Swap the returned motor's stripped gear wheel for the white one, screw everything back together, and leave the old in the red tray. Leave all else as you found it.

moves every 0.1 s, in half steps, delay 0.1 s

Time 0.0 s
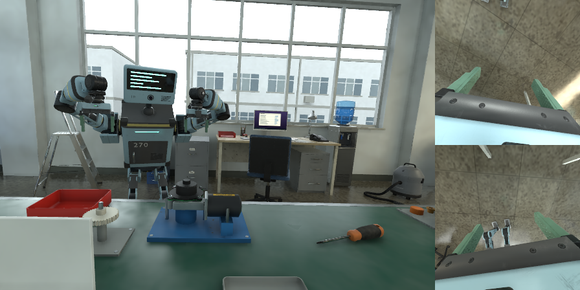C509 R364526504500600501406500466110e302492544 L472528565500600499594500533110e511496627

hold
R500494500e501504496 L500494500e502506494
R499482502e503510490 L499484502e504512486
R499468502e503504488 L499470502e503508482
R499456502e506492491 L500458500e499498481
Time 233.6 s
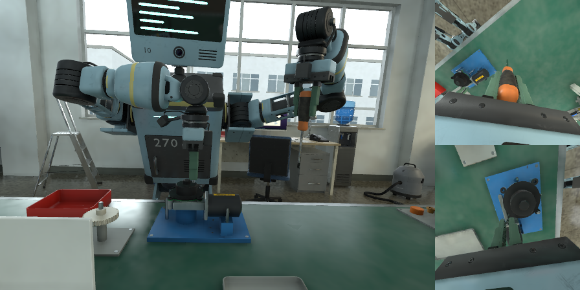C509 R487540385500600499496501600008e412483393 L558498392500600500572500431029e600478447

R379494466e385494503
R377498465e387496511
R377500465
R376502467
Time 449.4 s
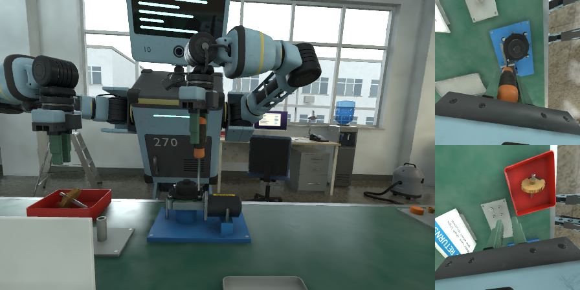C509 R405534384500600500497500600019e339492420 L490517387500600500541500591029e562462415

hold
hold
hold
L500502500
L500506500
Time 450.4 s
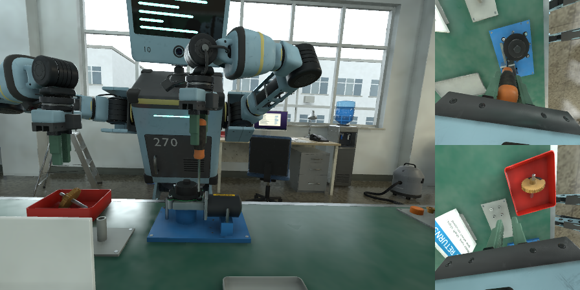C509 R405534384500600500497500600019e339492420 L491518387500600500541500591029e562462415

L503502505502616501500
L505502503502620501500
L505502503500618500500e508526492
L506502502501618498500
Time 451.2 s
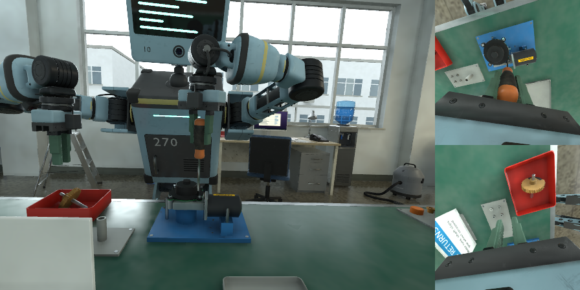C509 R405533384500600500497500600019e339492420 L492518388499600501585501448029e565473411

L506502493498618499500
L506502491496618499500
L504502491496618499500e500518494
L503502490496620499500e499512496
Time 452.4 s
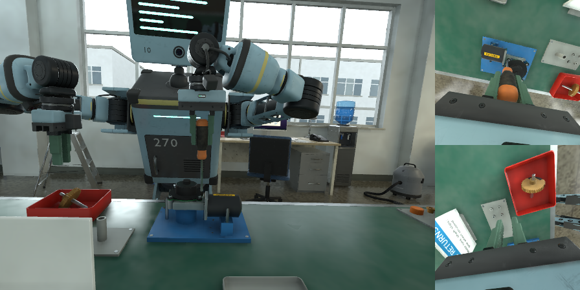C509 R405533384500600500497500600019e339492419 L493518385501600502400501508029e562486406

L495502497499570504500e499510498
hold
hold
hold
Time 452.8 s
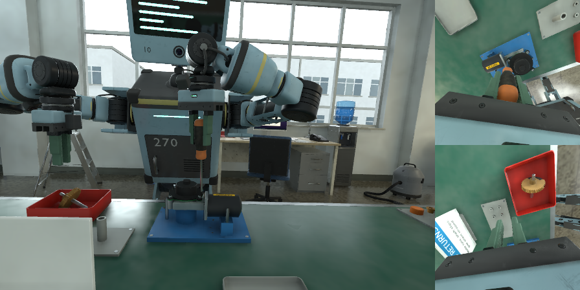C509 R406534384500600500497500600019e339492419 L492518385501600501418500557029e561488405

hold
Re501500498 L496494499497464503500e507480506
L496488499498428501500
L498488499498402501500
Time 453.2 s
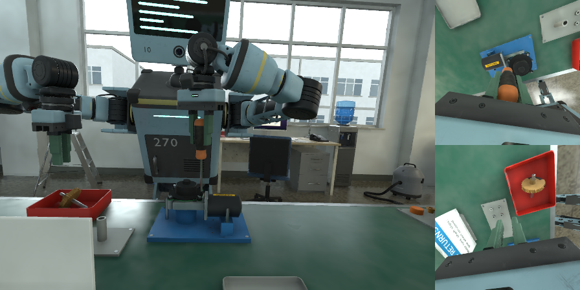C509 R406533383500600500497500600019e339492419 L492517385501600501406501535029e561485406

L502494501498388501500e510482509
L506498500498382499500
L506498502498382499500e508476510
L503500503501382498500
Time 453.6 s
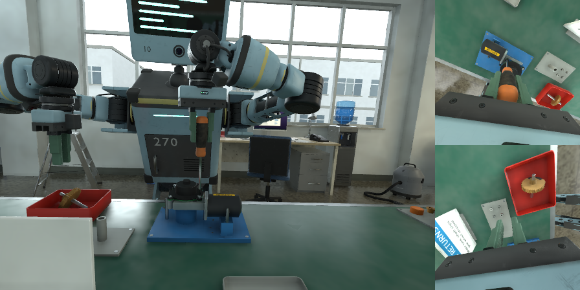C509 R406534383500600500497500600019e339492419 L492517385500600500412500452029e564481408

L503500505501382498500
L503500505498382499500e508478510
L503500505498382499500
L501498504500384500500e505474512
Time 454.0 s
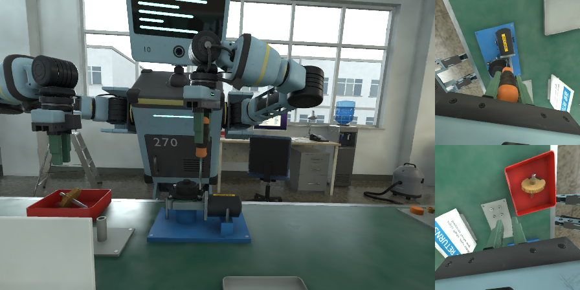C509 R406533383500600500497500600019e339492420 L493517386500600500482500402029e565476410

L499500504500384500500
L499500504500382500500
L498500506500382500500e499474510
L497500503500382500500
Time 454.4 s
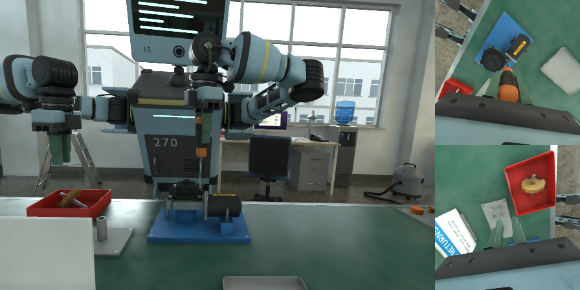C509 R405533383500600500497500600019e339492420 L493517387500600500565500424029e565471412

L495500503500382500500
L495500503500382500500e496476509
L496500501498382499500
L496500499498382499500e491468512
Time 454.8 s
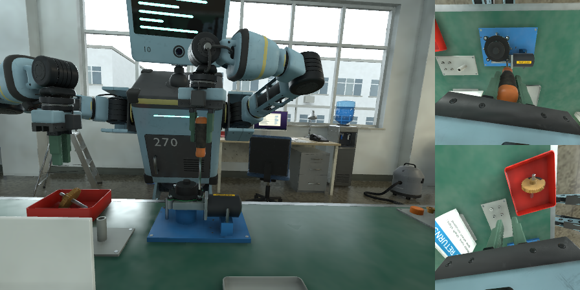C509 R405534383500600500497500600019e339492419 L492517388500600500600500491029e565468414

L494500498500382500500
L494498498500382500500
L497500497500390500500e491472512
L499504498500424500500
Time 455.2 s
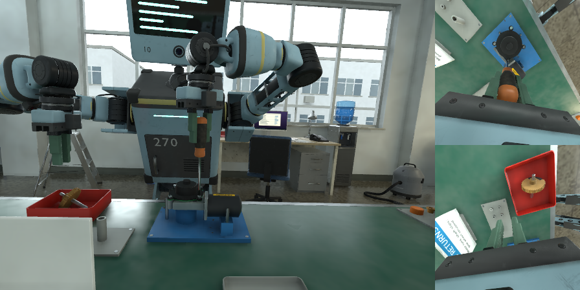C509 R405534383500600500497500600019e339492419 L491517387500600500571500571029e563462416

L501508498500462500500
L500508500500486500500
hold
L500508500500500500500
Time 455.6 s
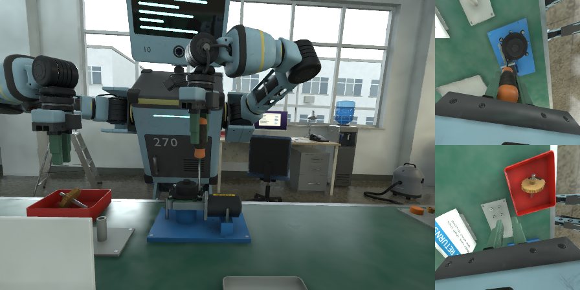C509 R405533384500600500497500600019e339492419 L491518387500600500548500587029e562459417

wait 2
L500496500
L500486500e502504499
L500484500e503506497
hold
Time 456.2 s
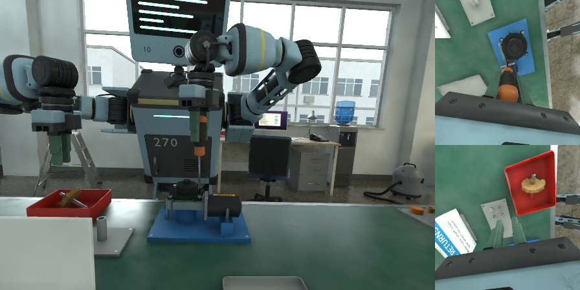C509 R405534383500600500497500600019e339492419 L491516387500600500548500587029e562459417

hold
hold
L502504501
L501510502
L501508502
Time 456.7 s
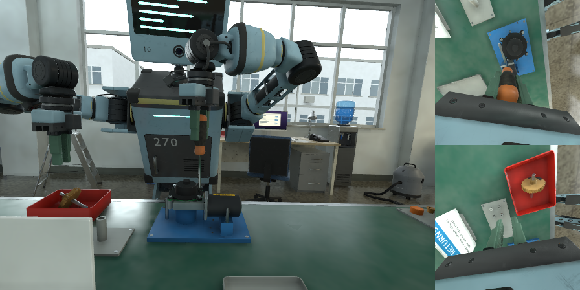C509 R405534383500600500497500600019e339492420 L491516387500600500549500587029e562460417

hold
hold
hold
L500504500
L500508500
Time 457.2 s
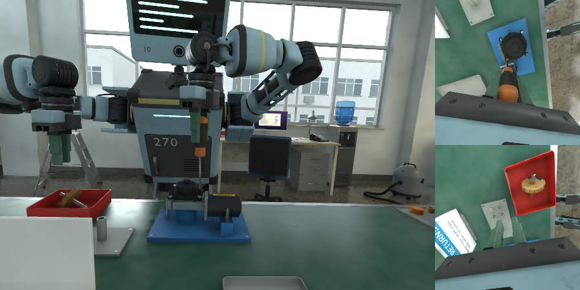C509 R405534384500600500497500600019e339492420 L491517388500600500549500587029e563460417

L500512500
L500512500
L501512498
L501500498
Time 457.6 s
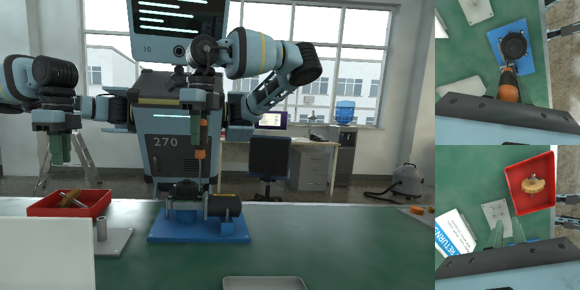C509 R405533384500600500497500600019e339492420 L491518388500600500549500587029e563461416

hold
hold
L500500500
hold
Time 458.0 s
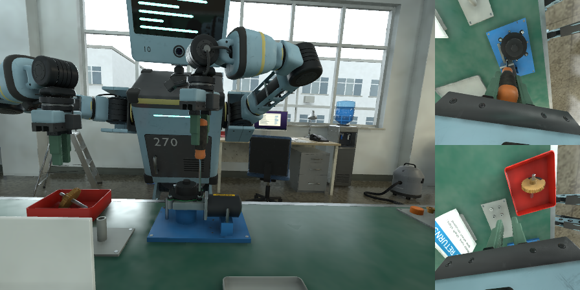C509 R405534384500600500497500600019e339492420 L491518388500600501549500587029e563461416

hold
L501494498
L501490498
L501492498
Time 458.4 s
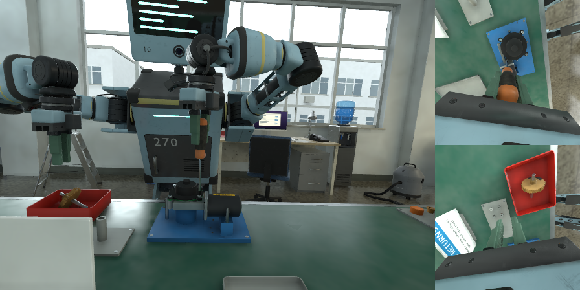C509 R405534383500600500497500600019e339492420 L491517387500600500549500587029e563461416

L501498498
hold
L501500498
hold
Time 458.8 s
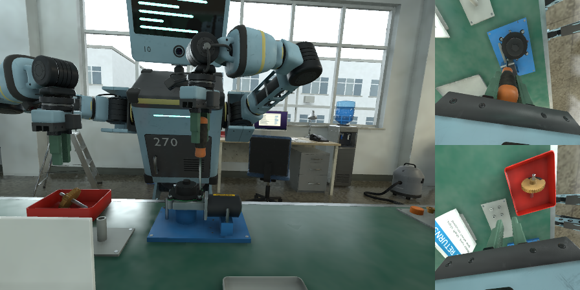C509 R405534383500600500497500600019e339492420 L491517387500600500549500587029e563460416

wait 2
L500504500
L500508500
L500510500
L500500500
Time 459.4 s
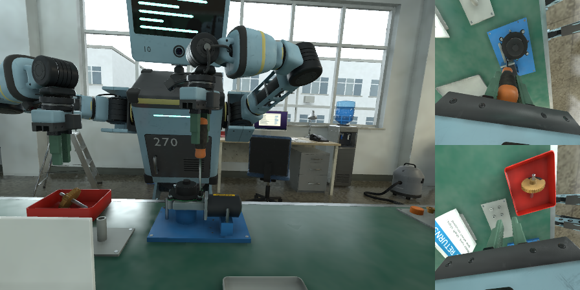C509 R405533384500600500497500600019e339492420 L491518387500600500549500587029e563461416

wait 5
L500504500
L500508500
hold
hold
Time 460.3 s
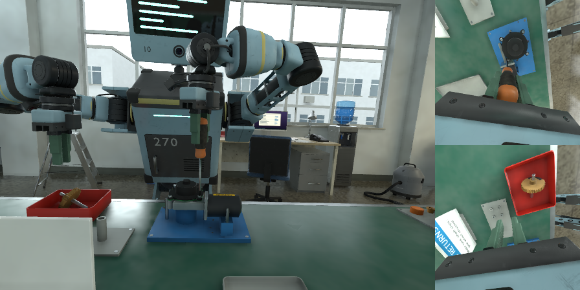C509 R405533384500600500497500600019e339492420 L491518387500600500549500587029e563461416

hold
L500502500
L500496500
L501496504
L502496507
hold
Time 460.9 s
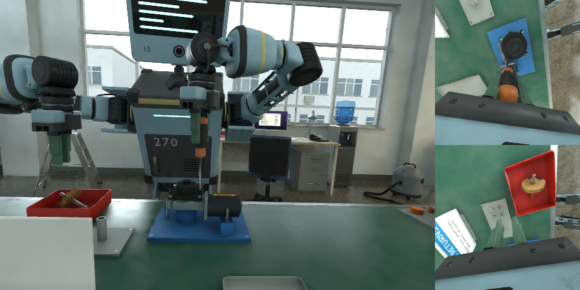C509 R405534383500600500497500600019e339492420 L491517388500600500549500587029e563461417

hold
hold
L500502500
L500506500
L500510500
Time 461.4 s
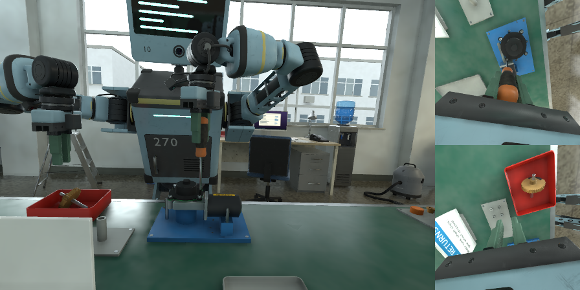C509 R405534383500600500497500600019e339492420 L492517388500600500549500587029e563461417

L500512500
L500500500
hold
hold
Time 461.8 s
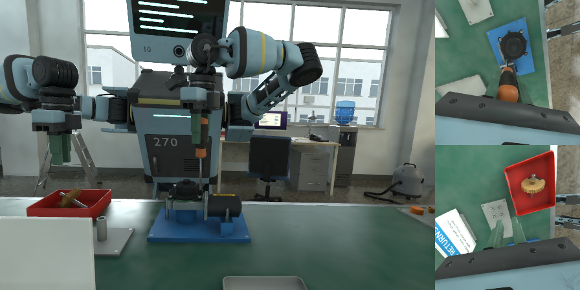C509 R405534383500600500497500600019e339492420 L492518388500600500549500587029e563461416

hold
hold
hold
L500504500
L500506500
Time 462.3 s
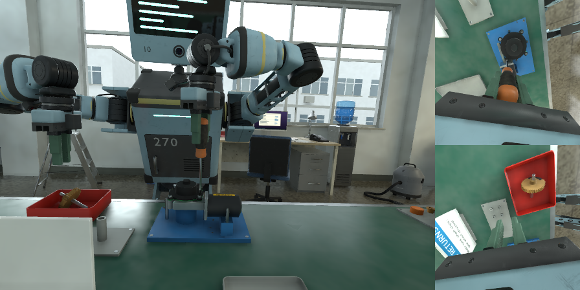C509 R405534384500600500497500600019e339492420 L492518388500600500549500587029e563461416

L500506500
hold
hold
L502496501
L500490500
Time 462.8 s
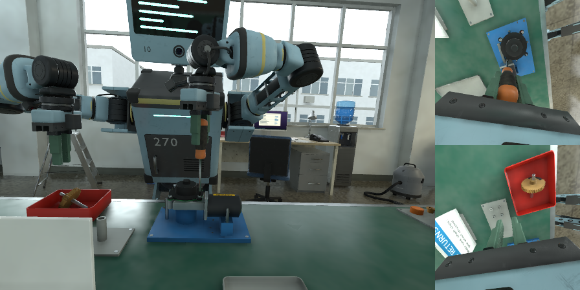C509 R405534384500600500497500600019e339492420 L491518388499600500549500587029e564461416

L499490498
L495494495
hold
L499500498
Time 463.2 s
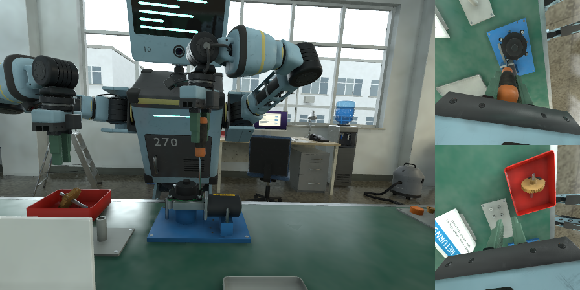C509 R405534384500600500497500600019e339492420 L491517387500600500549500587029e563461416

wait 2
L500500500
L500504500
L500508500
L500512500
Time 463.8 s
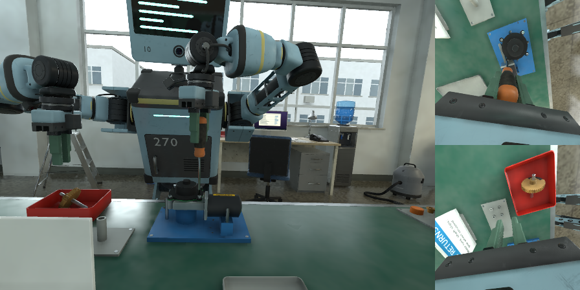C509 R405534384500600500497500600019e339492420 L491518387500600500549500587029e562461416

L500500500
hold
hold
hold
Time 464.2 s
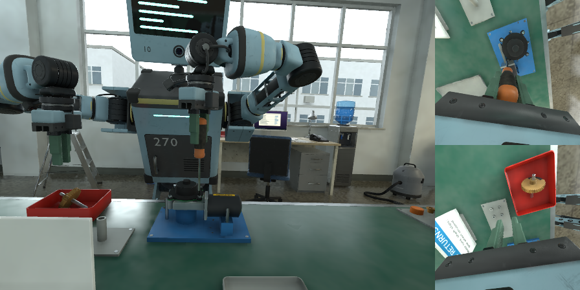C509 R405534383500600500497500600019e339492420 L491518387500600500549500587029e562461416

hold
hold
L500504500
L500506500
L500508500
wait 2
L500502500
L500496500
L499494502
L499496504
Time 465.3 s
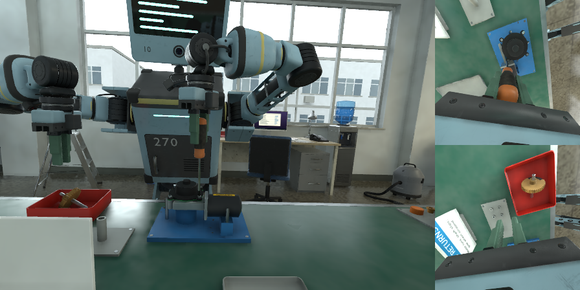C509 R405534383500600500497500600019e339492420 L491518387500600500549500587029e562461416

L499498504
hold
hold
hold
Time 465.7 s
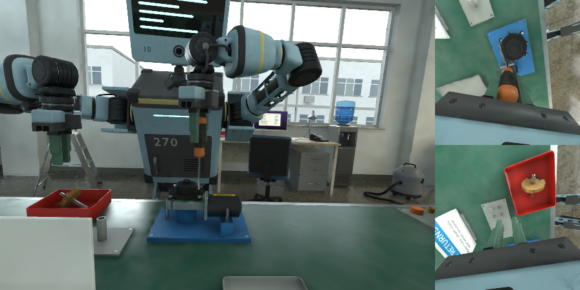C509 R405534383500600500497500600019e339492420 L491517388500600500549500587029e562461416

L500502500
L500506500
L500510500
L500512500
L500500500
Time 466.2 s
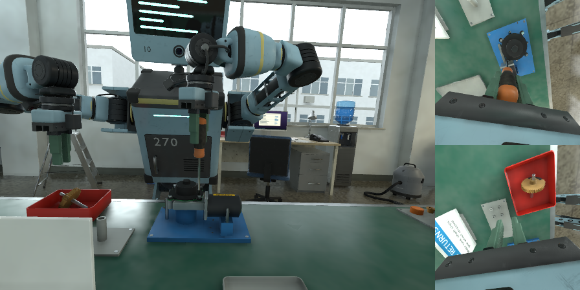C509 R405533384500600500497500600019e339492420 L490518388500600500549500587029e563461416

hold
hold
hold
hold
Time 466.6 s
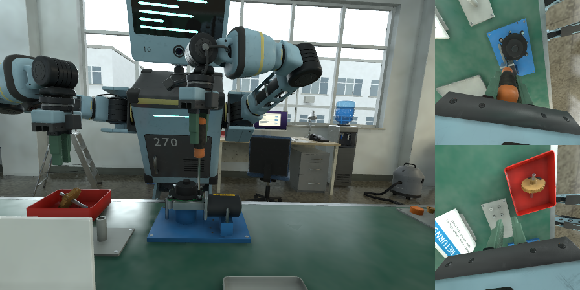C509 R405534383500600500497500600019e339492420 L491518388500600500549500587029e563462416

hold
L500504500
L500508500
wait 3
L500502500
L502496501
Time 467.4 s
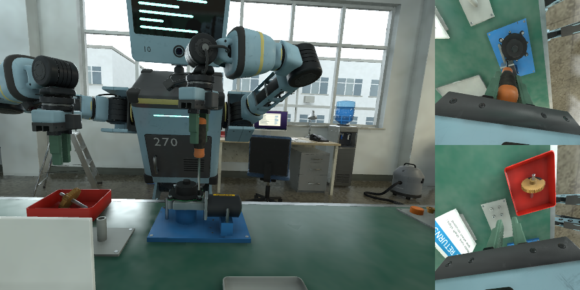C509 R405534384500600500497500600019e339492420 L490518388500600500549500587029e563462416

L504496499
L507496498
L506498500
hold
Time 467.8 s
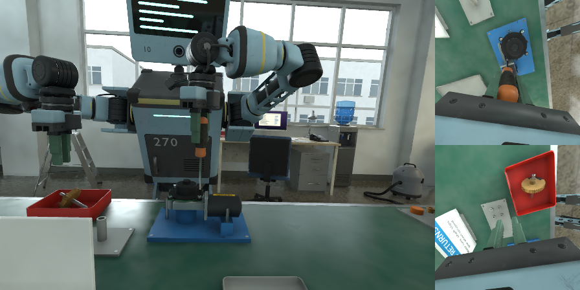C509 R405534384500600500497500600019e339492420 L492517388500600500549500587029e563462416

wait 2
L500502500
L500506500
L500510500
L500512500
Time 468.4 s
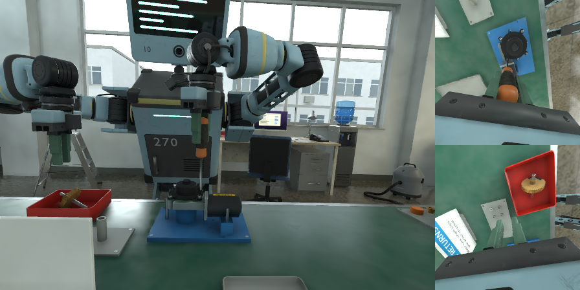C509 R405534384500600500497500600019e339492420 L492518388500600500549500587029e564462416

L500500500
hold
hold
hold
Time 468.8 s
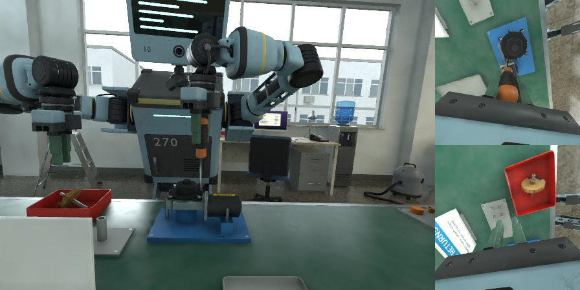C509 R405534383500600500497500600019e339492420 L492518388500600500549500587029e564462416

hold
hold
L500504500
L500508500
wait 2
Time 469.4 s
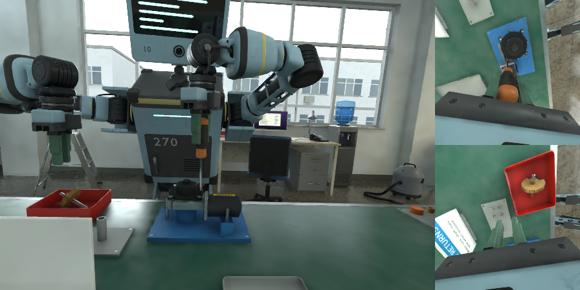C509 R405533384500600500497500600019e339492420 L492518388500600500549500587029e564462416

hold
L501502498
L500496500
L498494501
L495496505
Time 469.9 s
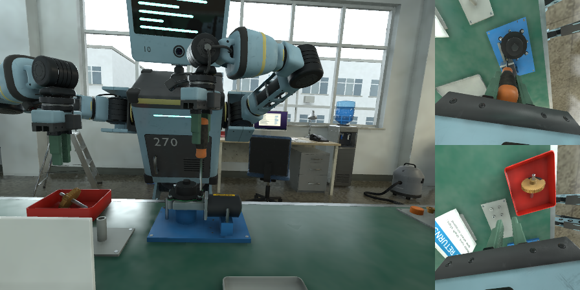C509 R405534383500600500497500600019e339492420 L492518388500600500549500587029e564462416

hold
hold
hold
hold
L500504500
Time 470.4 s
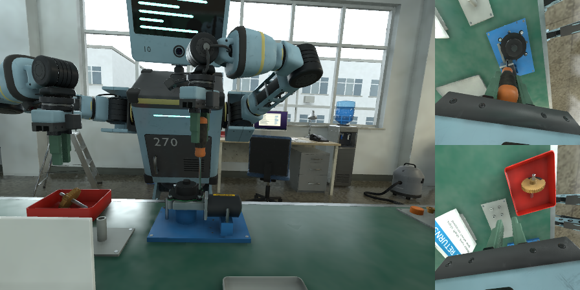C509 R405534383500600500497500600019e339492420 L491517388500600500549500587029e563462416

L500508500
L500510500
L500512500
L500500500
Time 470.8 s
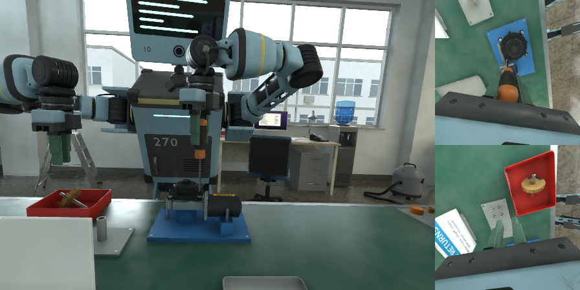C509 R405533384500600500497500600019e339492420 L491518388500600500549500587029e563462416

hold
hold
hold
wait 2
L500492500
